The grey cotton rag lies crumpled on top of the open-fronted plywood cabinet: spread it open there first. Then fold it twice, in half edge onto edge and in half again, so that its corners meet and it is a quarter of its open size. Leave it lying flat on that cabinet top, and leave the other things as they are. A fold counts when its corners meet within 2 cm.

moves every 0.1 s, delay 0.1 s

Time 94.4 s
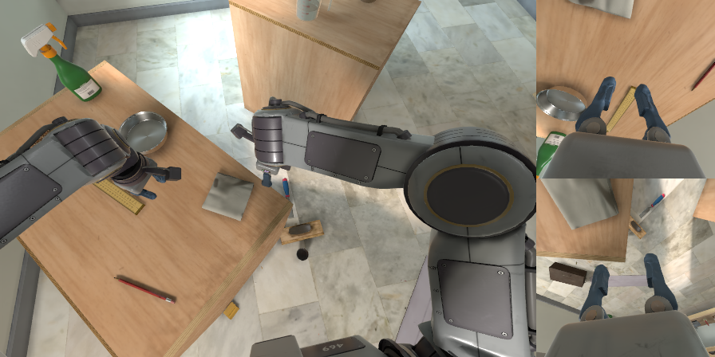C569 R503628303500600500532500595050e546548267 L435627292500600500463500407028e423548239

hold
hold
hold
hold
hold
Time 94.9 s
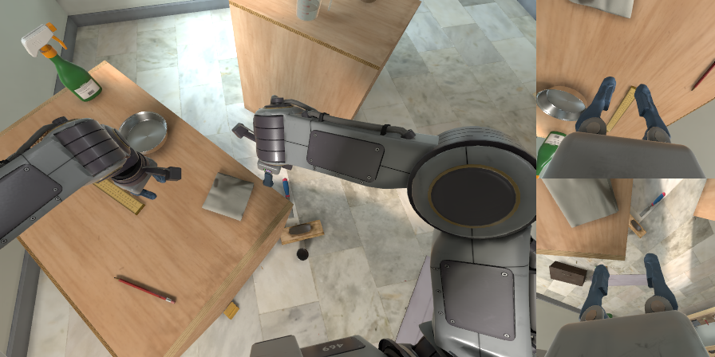C569 R504627302500600500532500595050e546548267 L435627292500600500463500407028e423548239

hold
hold
hold
hold
hold
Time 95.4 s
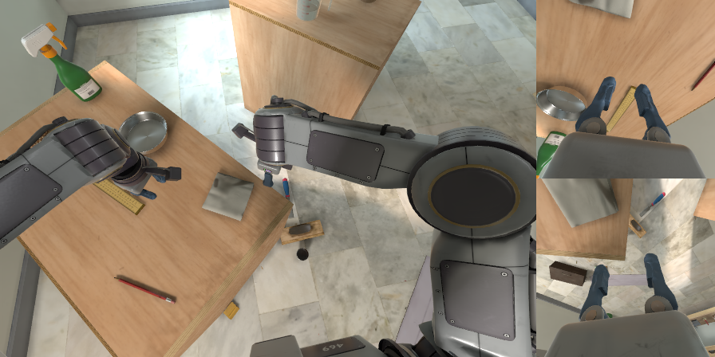C569 R504627302500600500532500595050e546548267 L435627292500600500463500407028e423548239

done
